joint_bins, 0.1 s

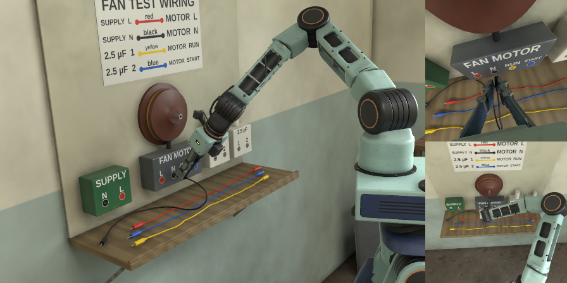R joints 56 54 66 122 -118 52 105, 604 -90 111, 61 -23 -76, -36 -93 -1, 12. Torso joints 405. Camera 96 1273 588, 28 -92 -26, -96 -28 -5

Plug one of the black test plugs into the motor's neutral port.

128 129 127 126 128 127 126 0 128
